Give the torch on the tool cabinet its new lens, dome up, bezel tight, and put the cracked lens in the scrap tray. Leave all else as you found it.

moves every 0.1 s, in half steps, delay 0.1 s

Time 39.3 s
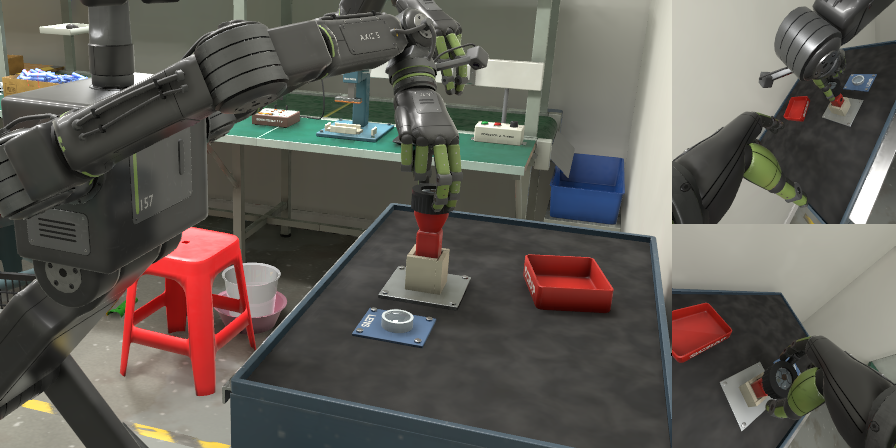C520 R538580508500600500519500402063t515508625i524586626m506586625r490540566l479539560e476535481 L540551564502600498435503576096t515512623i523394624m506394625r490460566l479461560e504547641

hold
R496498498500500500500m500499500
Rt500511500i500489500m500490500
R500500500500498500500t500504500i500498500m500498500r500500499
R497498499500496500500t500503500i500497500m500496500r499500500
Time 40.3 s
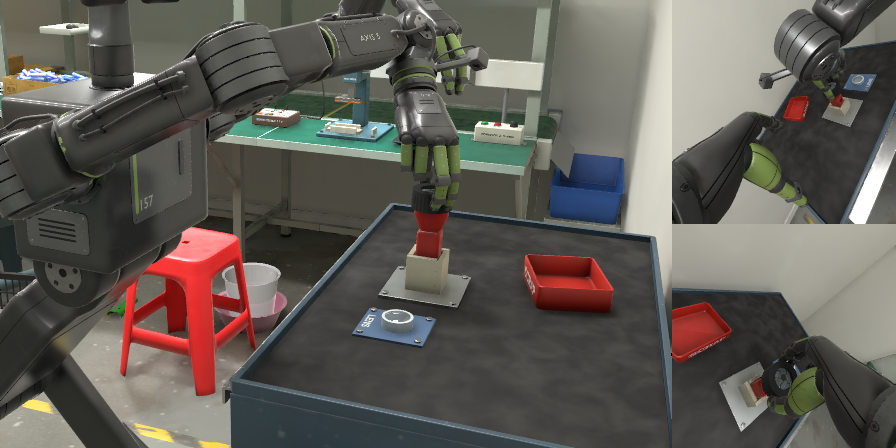C520 R538580508500600500525500403050t516514624i524578625m506579625r490540565l479539559e476535480 L540551563502600498435503576096t515512623i523394624m506394625r490460566l479461560e504547641

R496498498501396502500t500517497i499490498m500490498r500500497l501501498
R496498498501388502500l501501498
R496498498500388500500i499491499r500500497l500500498e468522403
R496500501500388500500
R496500501498390501500t500518497r500500497l500500498
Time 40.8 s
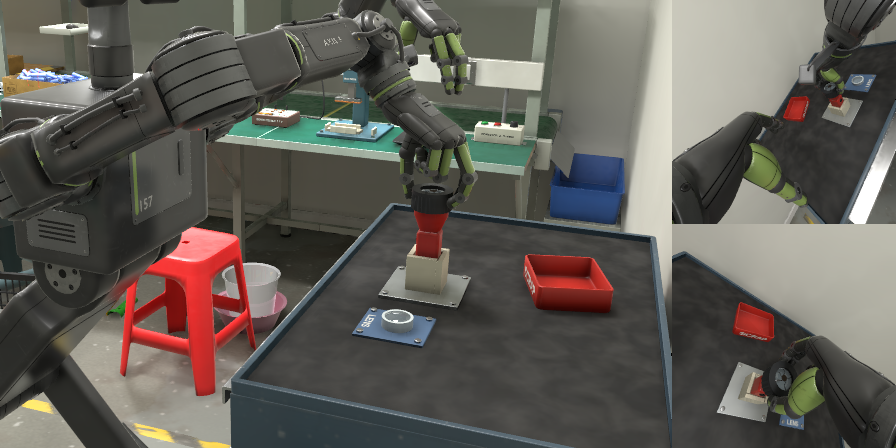C520 R538580508500600500592500460049t516514624i524577625m506578625r490540561l479540555e468535456 L540551563502600498435503576096t515512623i523394624m506394625r490460566l479461560e504547641

R496500498499394503500
R496500498501396502500e495554460
R496500498501398502500r499501499l500501498
R494500499499398503500
R494500499499396503500
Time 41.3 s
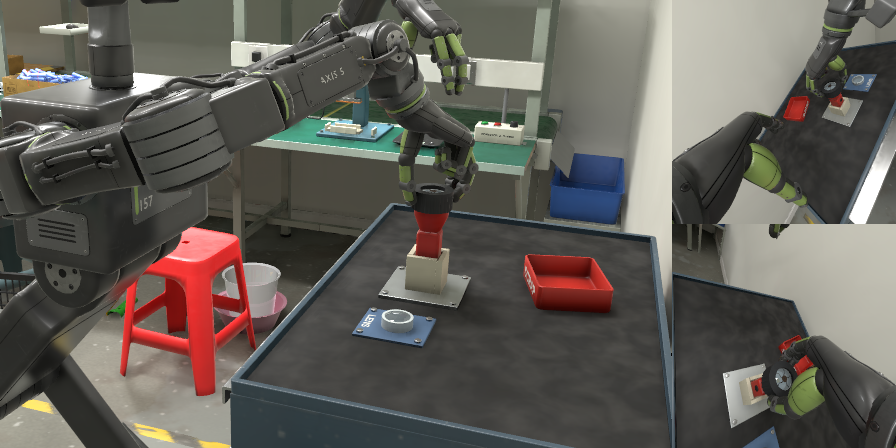C520 R538579508500600500585500553049t515514624i523578625m506579625r490540558l479540552e465548442 L540551563502600498435503576096t515512623i523394624m506394625r490460566l479461560e504547642

R496500498499392503500t499517498i500491499r500501499l500501499
R497500499500394500500
R496500501500408500500
R494500499500444500500t500518497r500502499
hold
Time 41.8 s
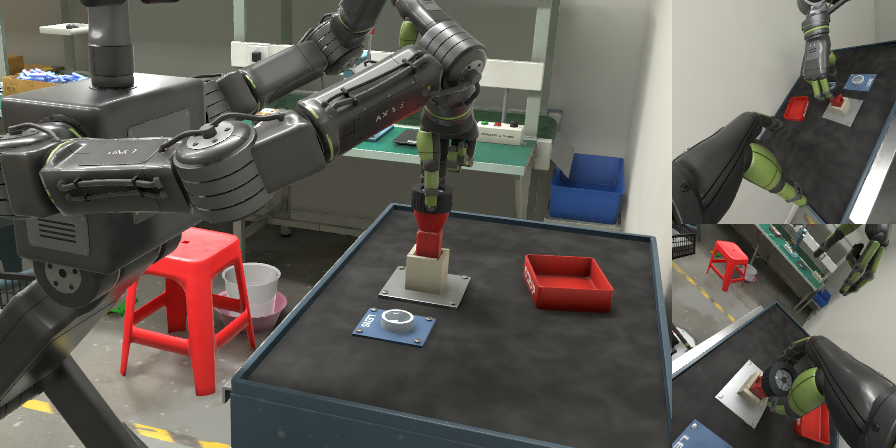C520 R537579508500600501509499600049t514513624i524577625m506578625r490541556l478542551e475557454 L540551563502600498435503576096t515512623i523394624m506394625r490460566l479461560e504547642

hold
Rt501518498i499493499m500492499
R497500499497502499500t501508499i500497499m500496499
R498500501497506499500t500499500i500501500m500500499
R497500499499520498500t500497500i500502500m500502500
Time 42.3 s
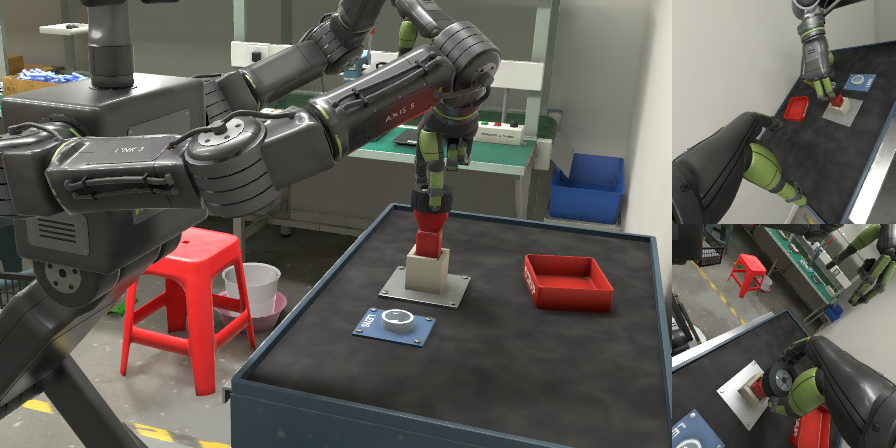C520 R537579508500600501500499600049t514513624i524577625m506578625r490543556l478542551e477557457 L540551563502600498435503576096t515512623i523394624m506394625r490460566l479461560e504547642

R498500497500536500500t500496500i500504500m500504500
R498500497500566500500t501494500i500509500m500507501r500499502l500499502
R499498498499596498500t501497500i500507500r500500504l500499503e458484439
R496496498501606497500r500499504l501498506
R496496498503604498500r500498506l500499503e462454465
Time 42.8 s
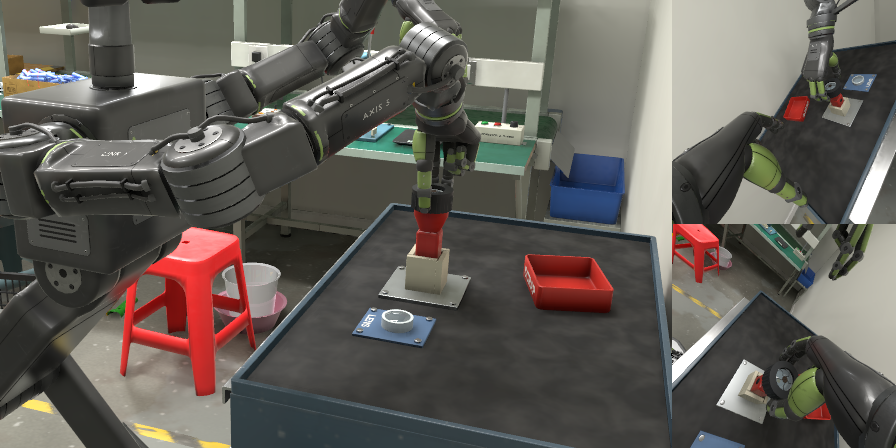C520 R538580508499600499546501589063t514507624i524585625m506585625r490542558l478541552e470557447 L540551563502600498435503576096t515512623i523394624m506394625r490460566l479461560e504547642

R498496501503602498500r500499504
R498496501502602499500r500500503l500500502
R498498501502604499500r500500502
R499496498502608499500r500500502
R499496498501612497500l500500502e521446573
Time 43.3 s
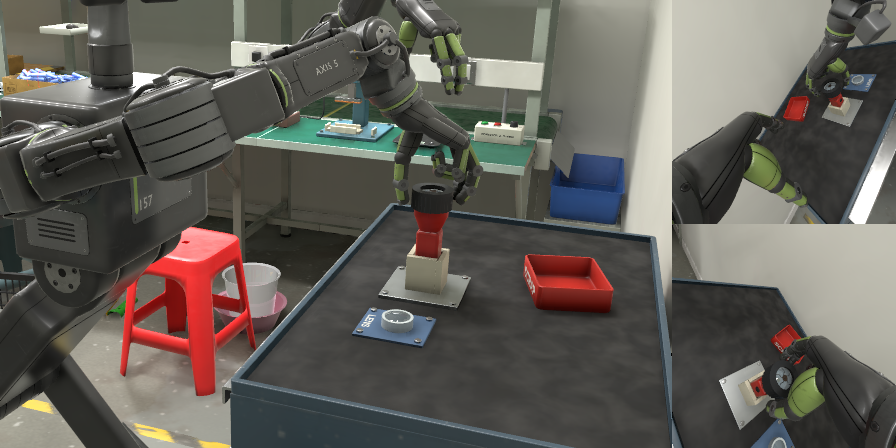C520 R538580508499600500599501515064t514507624i524586625m506586625r490541564l478540557e465543445 L540551563502600498435503576096t515512623i523394624m506394625r490460566l479461560e503547642

R497496499501614497500r500499501
R497496499502614499500r500499501
R497496499502612499500l501499501e535482604
R497498499500610500500
R496496501500604500500
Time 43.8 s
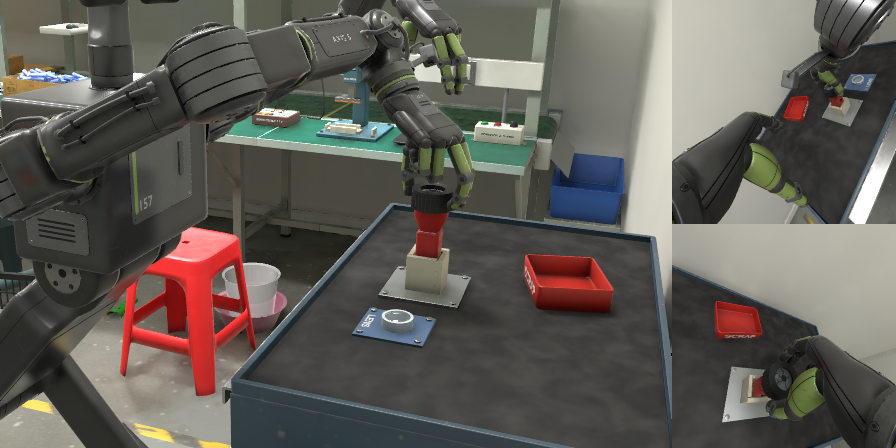C520 R538580508500600500564500423064t514507624i524586625m506586625r490540566l478540559e472533467 L540551563502600498435503576096t515512623i523394624m506394625r490460566l479461560e504547641

R496498501501574502500
R494498499500534500500
hold
hold
R497498499t501502500i499498500m500499500
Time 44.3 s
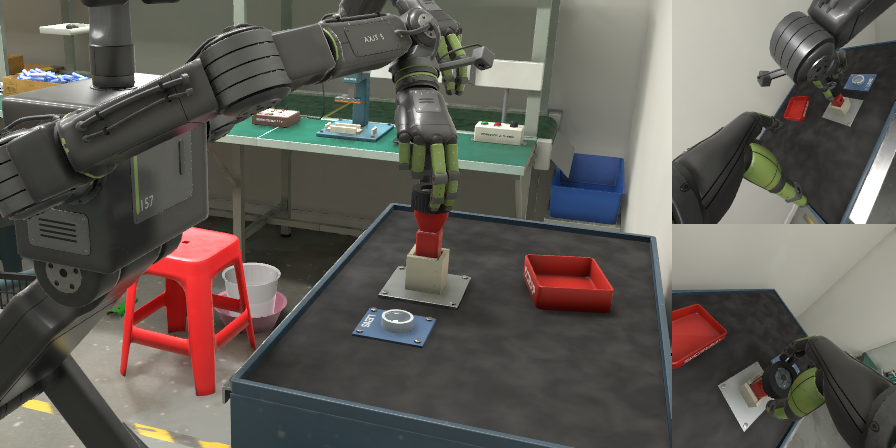C520 R538579508500600500515500401064t514507624i524586625m506586625r490540566l479539559e477536482 L540551563502600498435503576096t515512623i523394624m506394625r490460566l479461560e504547641

Rt501511500i499494500m500490500
R498500501500498500500
R497498499500494500500t500505500i500495500m500495500
R496498498500492500500t500498500i500495500m500501500
R496498498500484500500t500503500i500499500m500497499
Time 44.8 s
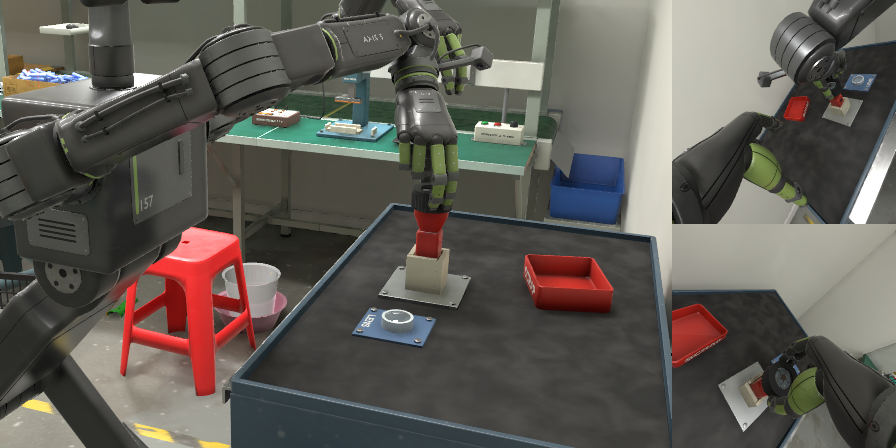C520 R538579508500600500517500401052t515514624i523581625m506580626r490540566l479539559e477536481 L540551563502600498435503576096t515512623i523394624m506394625r490460566l479461560e504547641

R496498498500470500500t500511499i500497500m500494499r500500498l500500498e490488475
R497498499501438502500t501518498i500494500m500491498r500500497l501500497
R497498499501406502500t500518497i500492499m500491498
R496500498500390500500t500518497i499490499m500489498r500500497l501501497e467502402
R496500498500390500500r500500497
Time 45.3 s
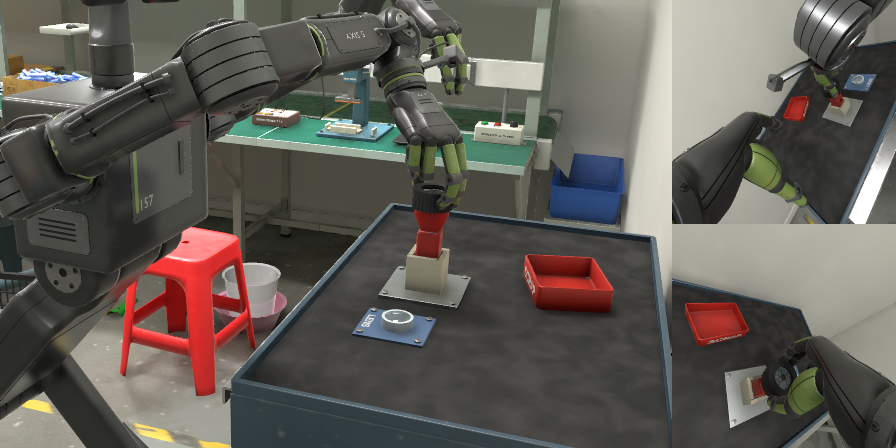C520 R538579508500600500559500419049t516515624i524580626m506579625r490540563l479539557e473533469 L540551564502600498435503576096t515512623i523394624m506394625r490460566l479461560e504546641

R496500498499390503500l500500498
R497500499499388503500r500500497l500500498e474544416
R497500499501390502500
R497502499501394502500t501518497r500501497l500501498
R497502499501394502500e500558468
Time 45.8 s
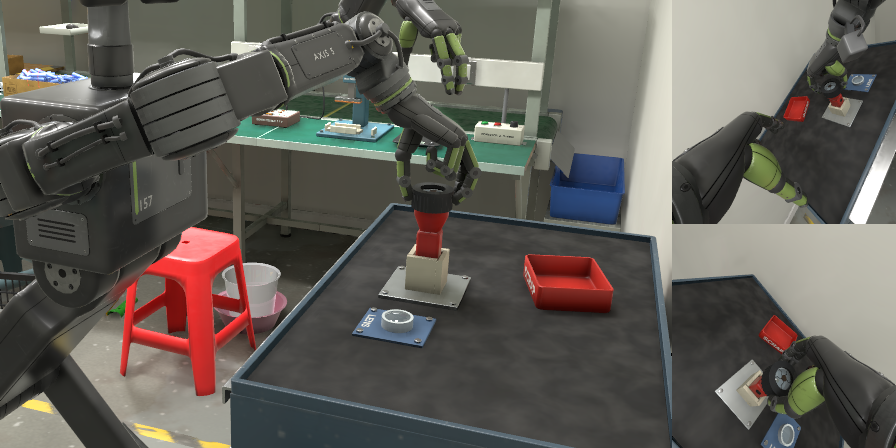C520 R538579508500600500600500508049t515515624i523579625m506579626r490540559l479540554e465542446 L540551563502600498435503576096t515512623i523394624m506394625r490460566l479461560e504547642

R497502499499396503500
R497502499498396501500r499501499l500501499
R496502501499394503500
R496502501499394503500
R496502501499398503500t500518497i500492499m500491498r500501499l500501499
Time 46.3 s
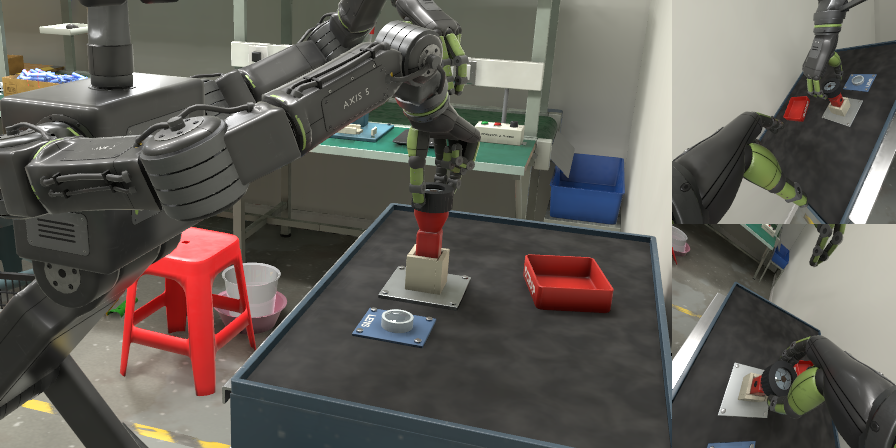C520 R538579508501600500551500586049t516514624i523579625m506578626r490541557l478541552e469555445 L540551563502600498435503576096t515512623i523394624m506394625r490460566l479461560e504547642

R494502502499424503500
R494502502499462503500
hold
hold
hold
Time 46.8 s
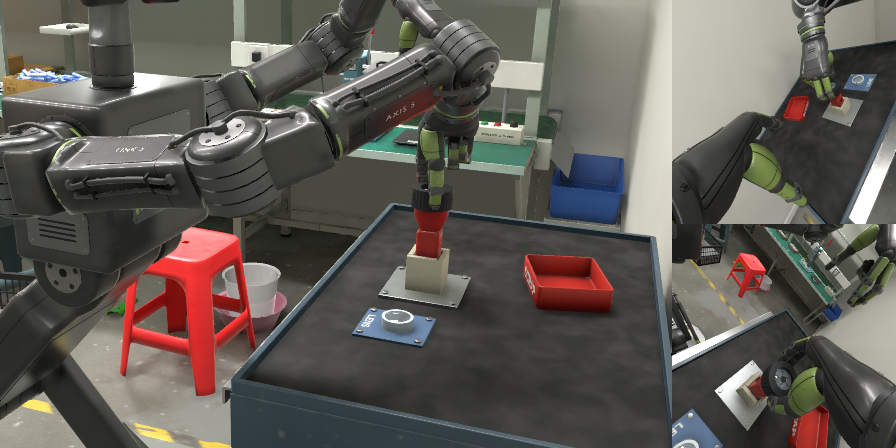C520 R538579508501600501500499600049t516514624i524578625m506578625r490542556l478542551e477557457 L540551563502600498435503576096t515512623i523394624m506394625r490460566l479461560e504547642

R494502499498502501500t500514498i499494499m500493498r500501500
R496502501498506501500t500505500i500498500m500498500
R496502501498518501500t500499500i500501500m500501500r500499500
R496502498499536503500t501497500i500504500m500503500r500499500
R496502498499568503500t501496500i500506500m500505500
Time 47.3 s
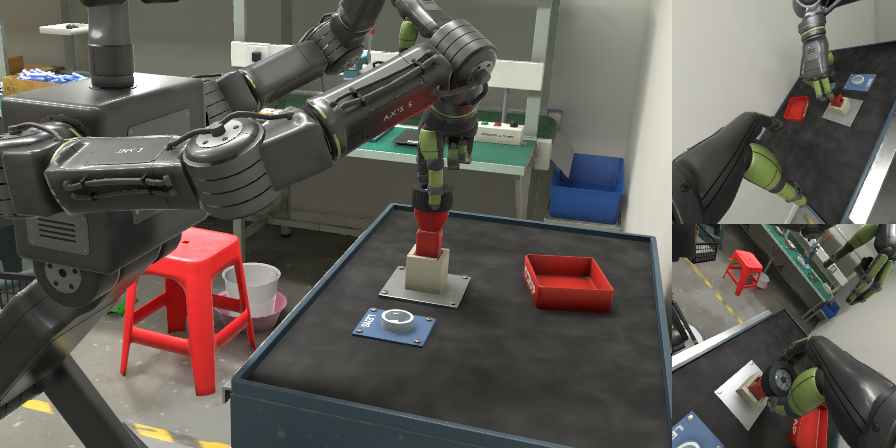C520 R538579508501600501506499600051t515513624i524579625m506579626r490542556l478542551e476558455 L540551563502600498435503576096t515512623i523394624m506394625r490460566l479461560e504547642

R496500498498596501500t501494500i500506500m500508500r500499504l500498503e458486439
R496496498501604497500t500496500m500505500l501497505
R496496501502604499500t499499500r500499507l500499503e464454469
R497496502502602499500l501499505
R498496501502602499500r500500504
